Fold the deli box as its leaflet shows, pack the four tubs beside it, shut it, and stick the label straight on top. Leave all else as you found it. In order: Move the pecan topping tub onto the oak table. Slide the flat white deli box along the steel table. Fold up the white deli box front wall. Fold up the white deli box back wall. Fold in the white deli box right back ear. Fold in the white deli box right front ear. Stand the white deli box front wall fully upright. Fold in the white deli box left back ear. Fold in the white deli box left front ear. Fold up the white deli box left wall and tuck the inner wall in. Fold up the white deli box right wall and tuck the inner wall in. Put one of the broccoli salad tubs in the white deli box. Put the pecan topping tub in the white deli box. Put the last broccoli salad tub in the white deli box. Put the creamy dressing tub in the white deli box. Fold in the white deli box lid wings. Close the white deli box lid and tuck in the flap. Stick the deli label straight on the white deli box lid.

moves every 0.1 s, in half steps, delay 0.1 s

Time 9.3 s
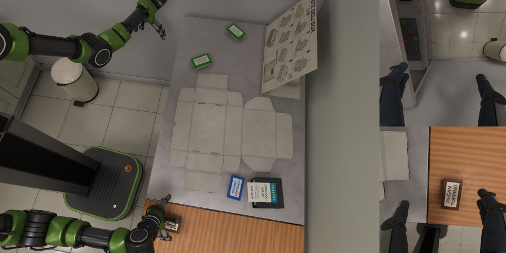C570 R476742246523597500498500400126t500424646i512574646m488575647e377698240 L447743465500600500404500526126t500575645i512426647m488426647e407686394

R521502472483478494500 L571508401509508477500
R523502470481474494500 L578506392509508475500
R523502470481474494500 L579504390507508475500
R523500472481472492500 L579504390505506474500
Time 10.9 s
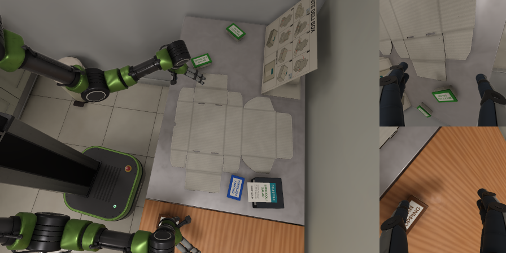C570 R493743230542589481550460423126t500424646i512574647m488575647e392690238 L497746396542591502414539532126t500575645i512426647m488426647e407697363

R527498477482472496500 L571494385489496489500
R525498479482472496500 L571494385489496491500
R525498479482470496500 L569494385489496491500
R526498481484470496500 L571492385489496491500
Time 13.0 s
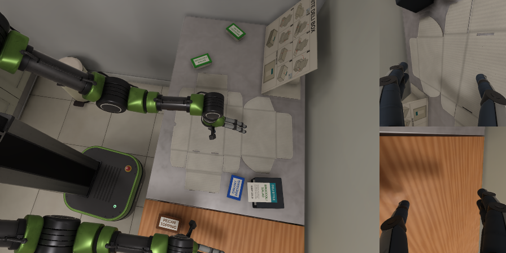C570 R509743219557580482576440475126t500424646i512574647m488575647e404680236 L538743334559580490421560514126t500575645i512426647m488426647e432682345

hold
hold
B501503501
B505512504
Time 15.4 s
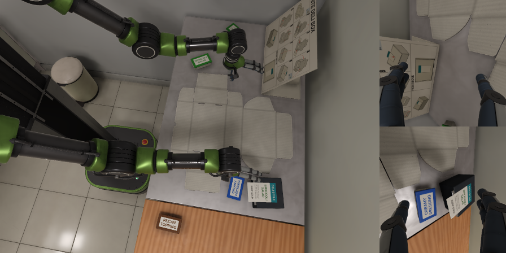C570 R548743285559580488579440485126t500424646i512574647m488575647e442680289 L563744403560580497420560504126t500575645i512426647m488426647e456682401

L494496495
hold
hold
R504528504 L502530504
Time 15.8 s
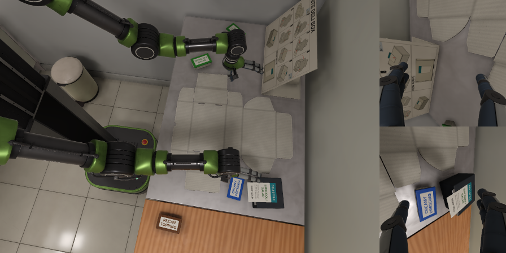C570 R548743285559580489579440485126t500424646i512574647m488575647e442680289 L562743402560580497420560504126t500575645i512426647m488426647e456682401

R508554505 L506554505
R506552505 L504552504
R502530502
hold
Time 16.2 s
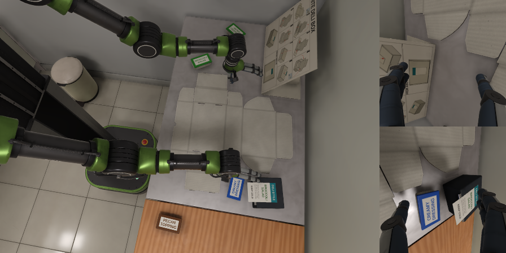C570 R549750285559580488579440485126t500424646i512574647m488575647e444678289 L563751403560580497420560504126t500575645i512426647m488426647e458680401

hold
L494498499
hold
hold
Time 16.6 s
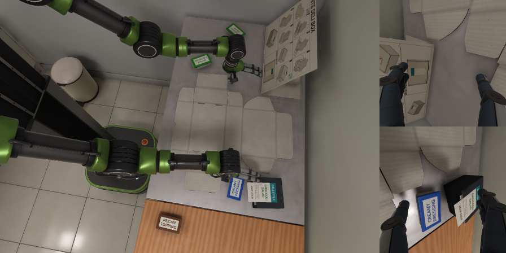C570 R549751285559580489578440485126t500424646i512574647m488575647e445677290 L563751403560580497420560504126t500575645i512426647m488426647e458680401

R496514500 L496512500
R494526499 L496526500
R494532499 L494532499
R492526501 L492526499
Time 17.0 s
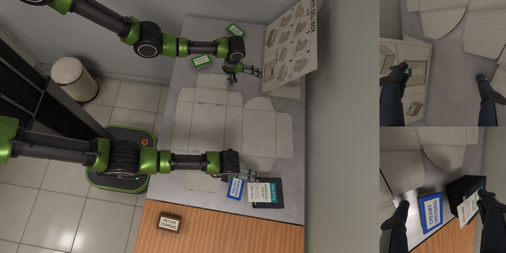C570 R549755285559580489579440485126t500424646i512574647m488575647e446677290 L563755403560580497420560504126t500575645i512426647m488426647e459680401

R484516502 L486514500
R472514503 L472512503
R451512505 L453512505
R429512504t500495497 L433510507t500506498
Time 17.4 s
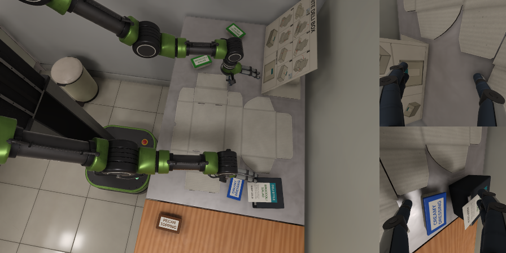C570 R546755286559580489579440485126t500431648i512574647m488575647e443679290 L560756403560580497420560504126t500569648i512426647m488426647e456682401

R413510506t500492496 L417510505t500508497
R407508506t500489495 L409508506t500511496
R407508506t500487494 L407508506t500512495
R407508506t500487494 L409510506t500513494
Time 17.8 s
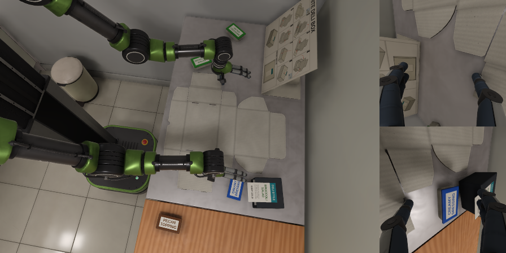C570 R534756287559580489579440485126t500431647i512574647m488575647e431689290 L549755404560580497420560504126t500569648i512426647m488426647e445690401

R409510506t500487495 L411510504t500513494
R409510506t500488495 L411510504500502500500t500513494
R409510506 L411510506
R407512508t500489495 L411512506t500512494
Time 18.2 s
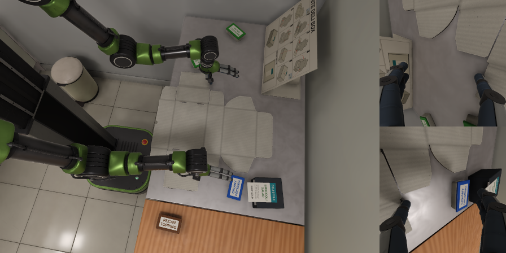C570 R519755288559580489579440485126t500426646i512574647m488575647e413698290 L534755405559580497420559505126t500573646i512426647m488426647e428699401

R407512508498502498500t500489495 L409512506t500512494
R407512506t500489495 L409512506
R411512504 L415512507
R421512505 L425512506
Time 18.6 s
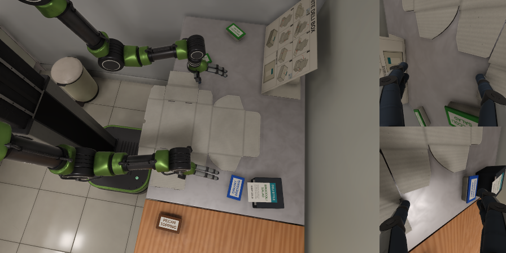C570 R505755289559580488579440484126t500426646i512574647m488575647e400702290 L520755406559581496420559505126t500575645i512426647m488426647e415703401

R443512504 L445512502
R468510502t500489495 L468508500t500511495
R490492499t500489494 L490490499
R502470498 L504468498
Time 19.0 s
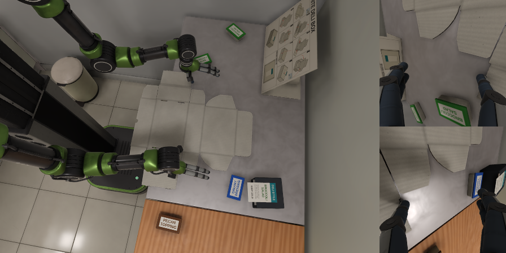C570 R499755290559580488579440484126t500424646i512574647m488575647e394704290 L514755407559581497419559505126t500577645i512426647m488426647e410704400

R506440499 L508438499
R504418498t500502501 L504418498t500495502
R498434500t500508504 L498434500t500491504
R496462500t500509505 L496462500t500491504
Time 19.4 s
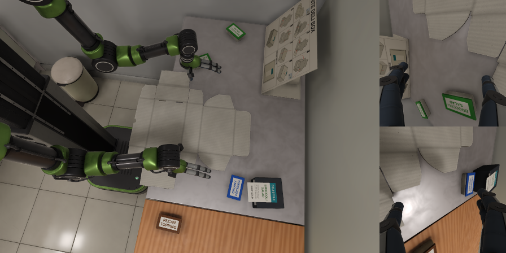C570 R500746289559580488578440484126t500416641i512574647m488575647e394704290 L515746406560580496420560505126t500583642i512426647m488426647e411704400

hold
hold
Rt500502501
hold
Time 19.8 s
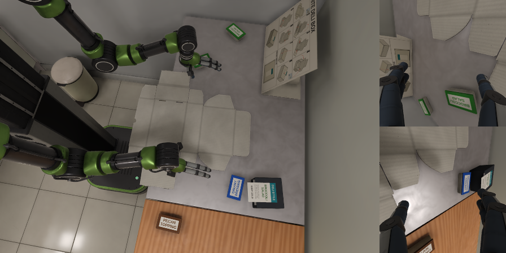C570 R499743289559580488578440484126t500424645i512574647m488575647e395703290 L515743406560580496420560505126t500576645i512426647m488426647e411703400

hold
L496498500
R496498502
hold
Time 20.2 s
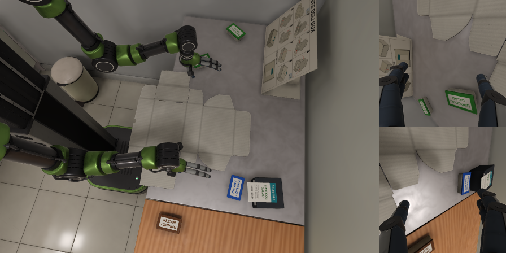C570 R499743289559580488578440484126t500425646i512574647m488575647e395703290 L515743406560580496420560505126t500576645i512426647m488426647e411703400

hold
hold
B499501500
R498500500 B493506500
B482516500
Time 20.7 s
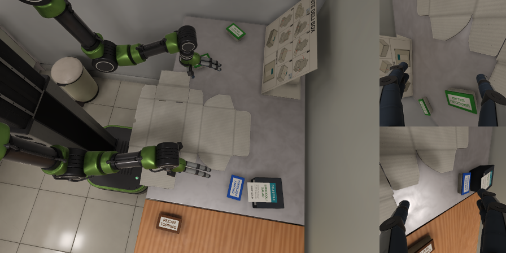C570 R499743290559580488578440484126t500425646i512574647m488575647e394703292 L515743407560580497420560505126t500576645i512426647m488426647e410703402

B471526501
B464532501
B463533501
R495496506500500500500 B467530501
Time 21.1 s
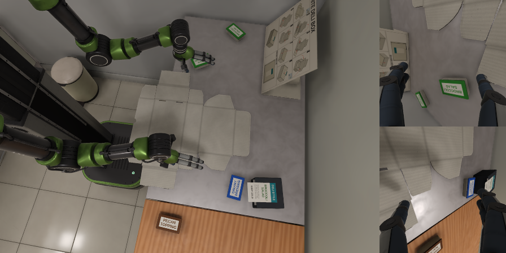C570 R488743304559580488578440485126t500425646i512574647m488575647e381704306 L503743420560580497420560505126t500576645i512426647m488426647e397704416

B476521501
B489509500
hold
hold
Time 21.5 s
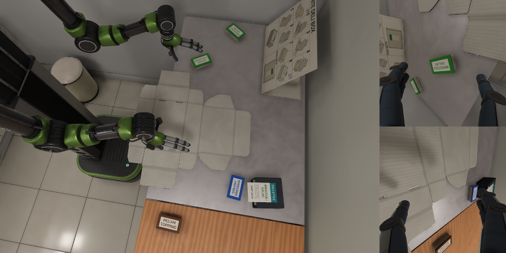C570 R479742314559579488578439485126t500425646i512574647m488575647e377703313 L495743431560580496420560504126t500576645i512426647m488426647e392703423

hold
hold
R491492511 L489496511498500498500
hold
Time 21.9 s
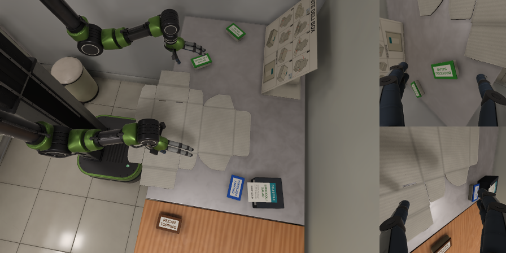C570 R482744311559580489579440484126t500425646i512574647m488575647e377703312 L497743428560580497420560505126t500576645i512426647m488426647e392704422

R498498502
L502500496
hold
hold
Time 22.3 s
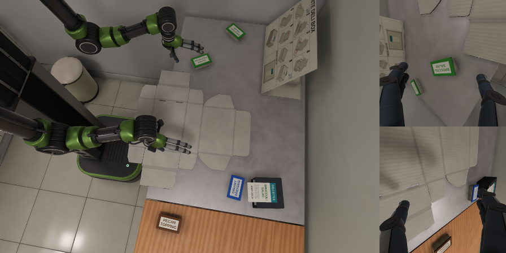C570 R481743313559580488578440485126t500425646i512574647m488575647e377703313 L496743429560580496420560504126t500576645i512426647m488426647e392703423

hold
hold
hold
R498490500e504492500 L498490500e504492500
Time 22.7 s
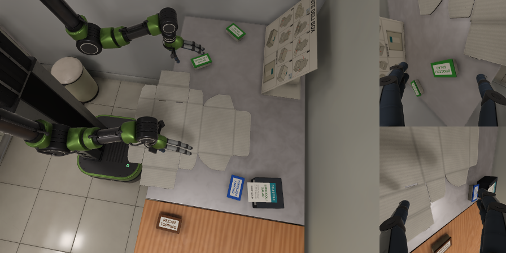C570 R481743312559580488578440484126t500425646i512574647m488575647e377703313 L496743429560580496420560504126t500576645i512426647m488426647e392704423

R500476498e504476500 L500476500e504476500
R500458498e504460500 L500458498e504460500
R498444500e502450500 L498444498e502450500
R496442500e502446500 L496440500e502446500
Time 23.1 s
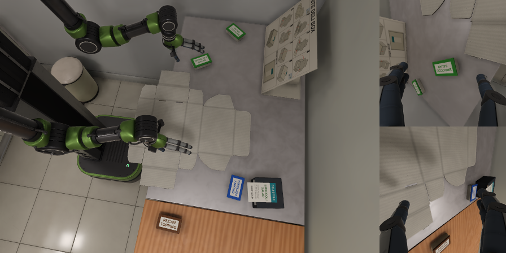C570 R481739312559580488578440485126t500425646i512574647m488575647e377698313 L497739429560580496420560504126t500576645i512426647m488426647e392698423

R496450500e502446500 L496448500e502446500
R498466500e502460500 L498466500e502460500
L498484500
hold
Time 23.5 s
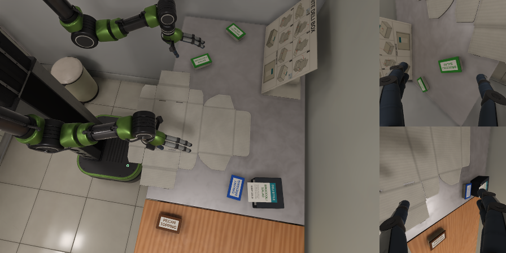C570 R481731312559580488578440485126t500425646i512574647m488575647e377691313 L496731429560580496420560504126t500576645i512426647m488426647e392691423

hold
hold
hold
R475506509502504496500t500502500i500498500m500498500 L492508477492486501500
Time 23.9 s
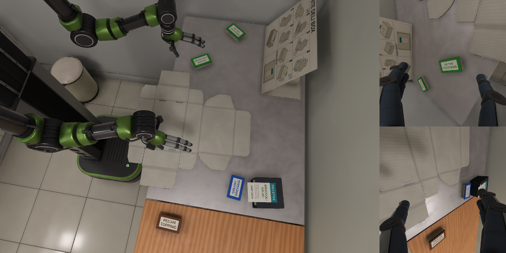C570 R481731312559580488578440485126t500425646i512574647m488575647e377691313 L497731429560580496420560504126t500576645i512426647m488426647e392691423

R454514517505510491500t500510500i500490500m500489500 L487520454484474500500
R437522525507514489500t500505501i500498501m500498500 L483528436478464502500
R431524527508514487500t500505502i500496502m500496501 L482532430474460501500
R431524527508514487500t500503499i500496499m500497499 L482532430473458503500
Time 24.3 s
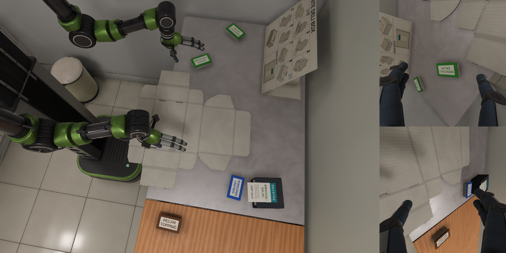C570 R475734315562577487575437479120t500432646i512569647m488569647e366693312 L495734422560580498420559488126t500576645i512426647m488426647e389692422

R431524527508514487500t500502499i500496499m500497499 L482534430473458505500
R433524527508514487500m500498499 L481534432473460505500
R433524527509514487500t500503499i500498499m500497499 L481534432473460507500
R433524527509514489500t500503501i500497501m500497501 L479534433473460507500
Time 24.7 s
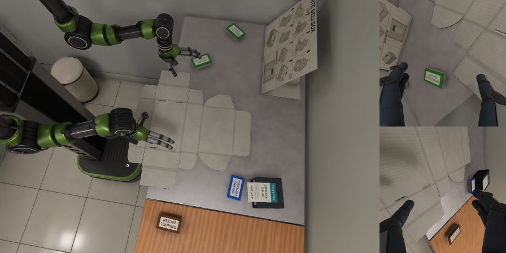C570 R465737319566574485569433471114t500434646i512565647m488566647e355693311 L493739412559581500425555464126t500576645i512426647m488426647e387692421

R431524527509514489500t500502500i500497500m500498500 L479534433473460509500
R431524527509512489500t500503501i500497501m500497501 L477536433473460509500
R431524527511512489500t500508501i500494501m500494501 L477536435475460509500
R433524527511512489500t500501500i500499500m500499500 L477536435475460511500
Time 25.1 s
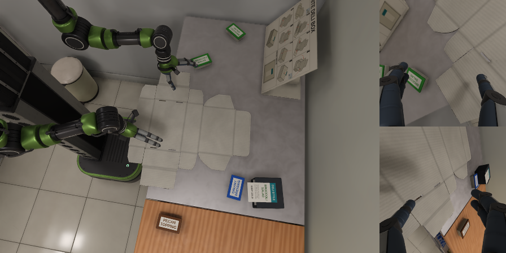C570 R454741324569570483561430463108t500437646i512562647m488563647e342691308 L489746401554584501434544439126t500576645i512426647m488426647e385692420

R432526529511510489500t500505500i500496500m500497500 L477536435475460511500
R432526529511510489500t500496499i500503499m500503499 L477536435472460513500
R432526529513510489500m500502499 L475538435472462513500
R432524529513508491500 L475538437472462513500
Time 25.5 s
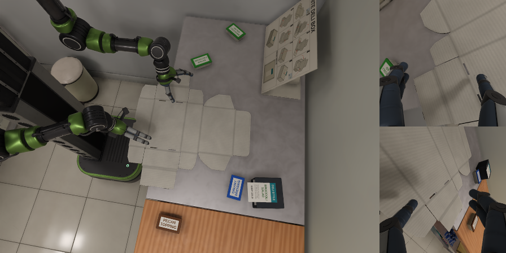C570 R443746328572567483554429454101t500441647i512558647m488559647e331688302 L486752390548588501448530420126t500576645i512426647m488426647e383692420

R432524529515508492500 L475538437474462513500
R432526529515506492500 L473538435474462515500
R437526527515506492500 L475536439474464515500
R454518519 L481526456481474510500
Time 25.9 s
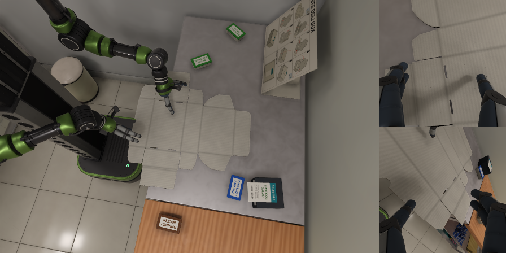C570 R431750334575564484547431445107t500437646i512562647m488562647e324683291 L481759377540592497468511406126t500576645i512426647m488426647e383692419

hold
hold
hold
hold
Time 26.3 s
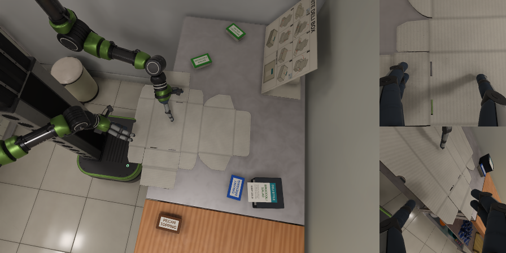C570 R427752335576563486545432442107t500437646i512562647m488562647e323682287 L479762373537593495476504403126t500576645i512426647m488426647e382692419

hold
hold
R504534500498500496500 L498514500
R512562499497502494500 L498530500
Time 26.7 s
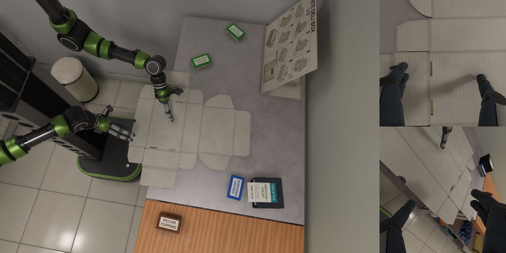C570 R427752336576563486545432442107t500437646i512562647m488562647e323682288 L479762373537593495476504403126t500576645i512426647m488426647e382692419

R533554496498502496500 L498538500
R551518494500500502500 L498534502
R563470491505496511500 L498524502t500499501
R567440491510492517500 Lt500498501
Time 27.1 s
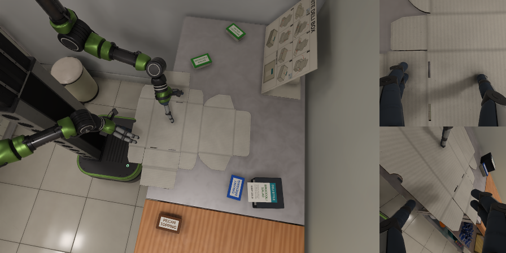C570 R431759335577561484544431443107t500437646i512562647m488562647e326684292 L479766373538592494476503403126t500576645i512426647m488425646e383692419

R580426491514490522500t500502500 L498524504
R594428490515488524500 Lm500502501
R608446488515488524500t500507501 Lt500497501
R612466486515490524500t500508502
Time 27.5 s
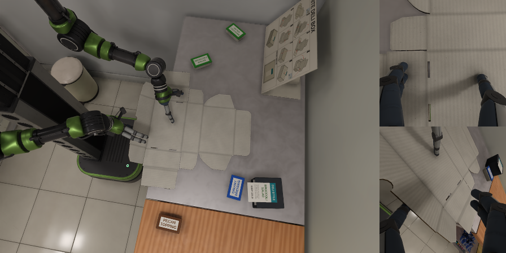C570 R442750333570571493555440442113t500432644i512562647m488562647e331688304 L480766373538592494477503403126t500577645i512426647m488424646e384692419

R610488484514490522500t500508502 Lm500503502
R604504485512492519500t500508502 Lt500496502m500504502
R594522488508494515500t500509502
R580530491507496513500
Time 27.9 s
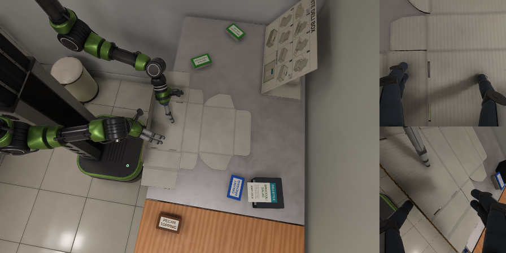C570 R460748331559581504567454441111t500434644i512562647m488562647e356693312 L480766373538592494477503403126t500577645i512426647m488424646e384692419

R555524492505496509500t500510503 Lt500495502m500505501
R533508496503500506500 Lm500505502
R519484496505510509500 Lt500494503m500505502
R519462496507520513500t500510502
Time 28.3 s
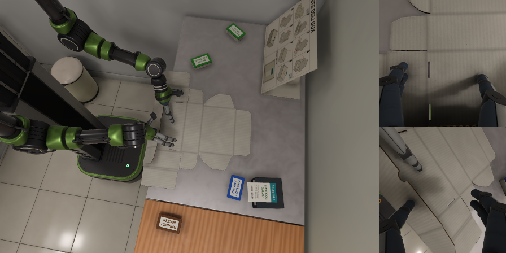C570 R468751330554584508571460441110t500435645i512562647m488562647e364693312 L480766373538592494477503403126t500577645i512426647m488424646e383692419

R524456501510528515500 Lt500494503m500506502
R526466505514532518500
R514500516516536518500t500502501 Lt500493503m500507503
R495536524518536520500t500498500 L496518504
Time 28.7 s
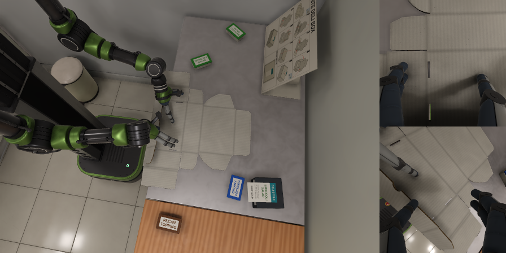C570 R471745330547588506563471428101t500444647i512562647m488562647e371692312 L480766373538592494477503403126t500577645i512426647m488424646e383692419

R479558530515532526500t500494499 L498484504502502502500
R470562533511530529500t500494498 L501452508498504502500t500491501i500504500m500509502
R466558536506526535500 L518440520488510497500t500487500i500512500m500514500
R462554538502524538500t500497499 L535444532477516491500i500512500m500509499
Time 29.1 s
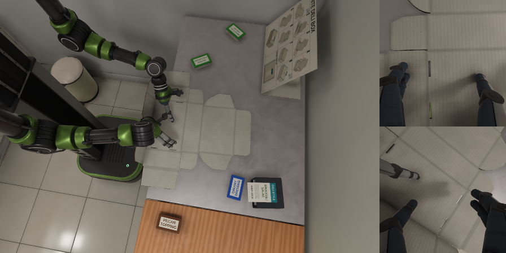C570 R469753334537593506553484417105t500440646i512562647m488562647e372692312 L480764373537593494476503403126t500571647i512427647m488429648e383693419

R460552536500522538500 L546464541467520488500t500492499i500511500m500508499
R462552532498520536500 L553474546462522484500t500490499i500511499m500509499
R473552523499514526500 L557480547460522481500t500495501i500504501m500504501
R487548513 L557480549460520481500t500481501i500514501m500514501
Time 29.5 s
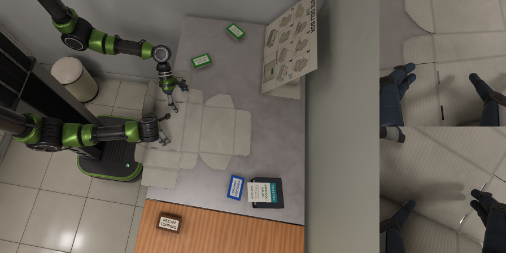C570 R462763340514599502543496410108t500437645i512562647m488562647e377691314 L488756379541587472464487408097t500558646i512443647m488443647e388692420

R496532504 L557478549460520479500t500499500i500501500m500500499
R496522500 L557478549458518477500t500489500i500510500m500509500
L557478551458518475500t500506499i500498499m500497499
L555478550462516478500t500504499
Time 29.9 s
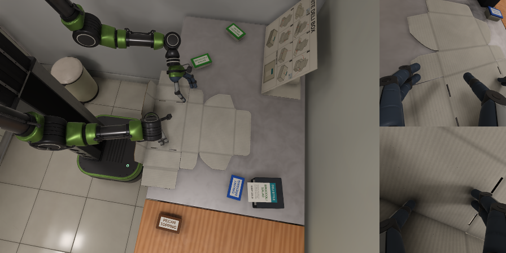C570 R461766341511599502541498409108t500437645i512562647m488563646e379691314 L496753386545574450453472416084t500550647i512449647m488449647e398690423

L538482536474510483500
Rm500498502
Rt500499501 L506496505
Rm500497502 Li500499500
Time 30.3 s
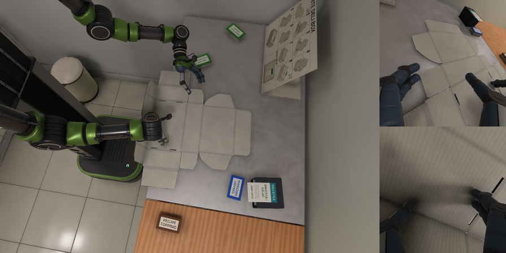C570 R461766341510599502541498409108t500437645i512562647m488563645e379691314 L503749392548559435444464425089t500554646i512448647m488447647e409686427

Rm500497502 L500498498500500500500
hold
R494520499501500492500m500497502 L502506500
R492518499498500478500 L500516500
